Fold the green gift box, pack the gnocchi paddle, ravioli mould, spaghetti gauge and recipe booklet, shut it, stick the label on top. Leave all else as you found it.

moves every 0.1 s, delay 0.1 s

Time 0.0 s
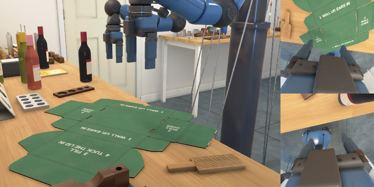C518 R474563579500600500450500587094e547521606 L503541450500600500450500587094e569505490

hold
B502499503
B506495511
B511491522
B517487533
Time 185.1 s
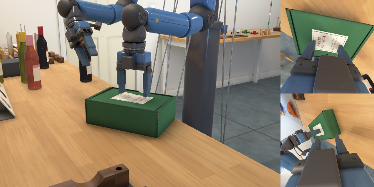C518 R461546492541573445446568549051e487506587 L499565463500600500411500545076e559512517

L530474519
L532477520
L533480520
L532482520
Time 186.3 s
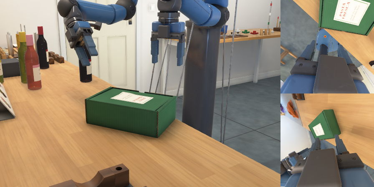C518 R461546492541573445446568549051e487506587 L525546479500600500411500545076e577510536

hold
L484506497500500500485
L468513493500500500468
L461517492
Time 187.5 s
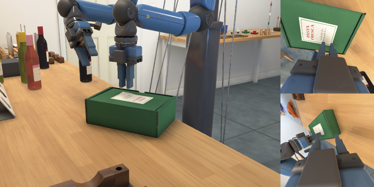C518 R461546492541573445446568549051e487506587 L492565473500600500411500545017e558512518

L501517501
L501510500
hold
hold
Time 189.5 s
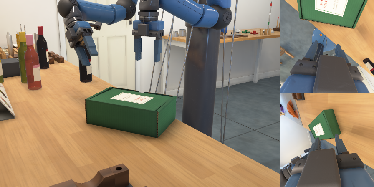C518 R461546492541573445446568549051e487506587 L510546493499600500411499545060e578511529

hold
hold
hold
hold
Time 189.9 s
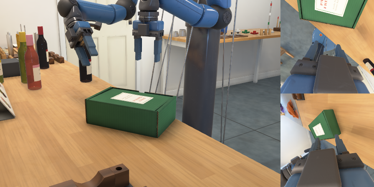C518 R461546492541573445446568549051e487506587 L510546493499600500411499545060e577511529

hold
hold
hold
hold
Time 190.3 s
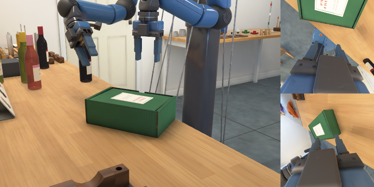C518 R461546492541573445446568549051e487506587 L510546493499600500411499545060e577511529

hold
hold
hold
hold
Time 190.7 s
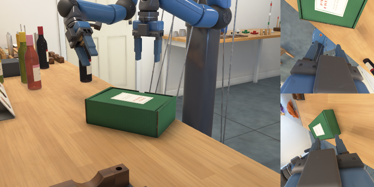C518 R461546492541573445446568549051e487506587 L510546493499600500411499545060e577511529

done
